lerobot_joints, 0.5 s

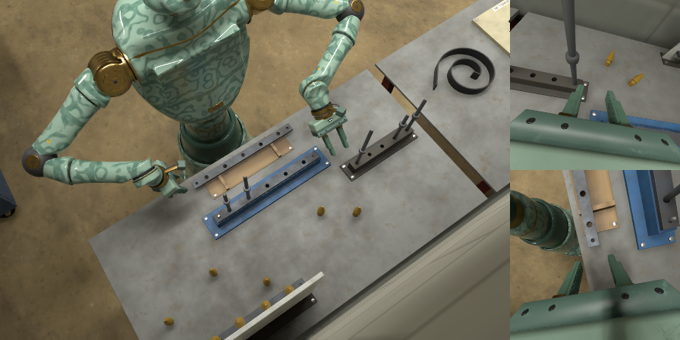R joints 29 72 -48 134 98 -83 -13, 298 -238 89, 0 34 -94, 100 0 0, 47. L joints 56 61 -79 124 34 -76 100, 500 253 122, 76 -1 -64, -2 -100 0, 40. Torso joints 387. Base. Camera 868 -253 1394, -33 17 -93, 55 83 -4
{"right_j1.pos": 29.0, "right_j2.pos": 72.2, "right_j3.pos": -47.6, "right_j4.pos": 134.3, "right_j5.pos": 98.2, "right_j6.pos": -82.5, "right_j7.pos": -12.6, "right_grip.pos": 43, "left_j1.pos": 56.4, "left_j2.pos": 60.5, "left_j3.pos": -78.7, "left_j4.pos": 124.5, "left_j5.pos": 34.2, "left_j6.pos": -75.9, "left_j7.pos": 99.6, "left_grip.pos": 37, "t1.pos": 387.2, "forward.pos": 0.0, "left.pos": 0.0, "turn_left.pos": 0.0}

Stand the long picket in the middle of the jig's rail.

{"right_j1.pos": 29.0, "right_j2.pos": 72.3, "right_j3.pos": -47.6, "right_j4.pos": 134.4, "right_j5.pos": 98.2, "right_j6.pos": -82.6, "right_j7.pos": -12.5, "right_grip.pos": 43, "left_j1.pos": 57.1, "left_j2.pos": 59.7, "left_j3.pos": -77.2, "left_j4.pos": 112.1, "left_j5.pos": 34.0, "left_j6.pos": -67.1, "left_j7.pos": 95.1, "left_grip.pos": 37, "t1.pos": 386.8, "forward.pos": 0.0, "left.pos": 0.0, "turn_left.pos": 0.0}
